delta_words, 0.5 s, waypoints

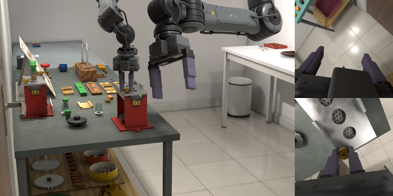R -81 422 1652, 0 100 0, 99 0 -13, 24. L 62 266 1030, 9 88 -46, -72 38 58, 94. Base. Camera 593, 0 27 96, 100 0 0

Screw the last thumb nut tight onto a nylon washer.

R left 1 up 6 away 1 ccw 1 open 15 L right 0 B500500500
